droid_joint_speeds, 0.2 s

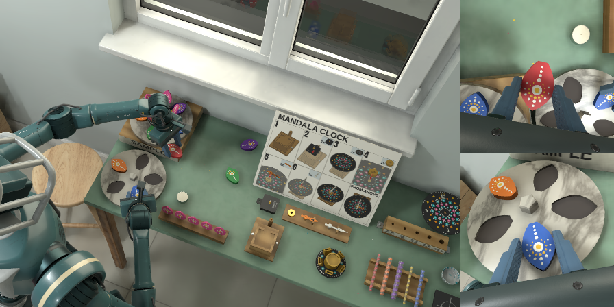R joints 15 24 -43 113 -146 58 -6, 426 0 34, 43 61 -66, 82 -57 0, 43. L joints 75 3 -66 46 -106 86 -47, 600 5 123, 2 -25 -97, -100 -7 0, 42. Torso joints 365. Base. Camera -33 -705 1759, 40 30 -87, 68 -73 7

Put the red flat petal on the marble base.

[-0.02, 0.01, 0.00, 0.02, -0.02, -0.02, 0.00, 0.49, 0.00, 0.00, 0.00, 0.01, 0.00, 0.00, 0.00, 0.72, 0.000, 0.000, 0.000, 0.00]
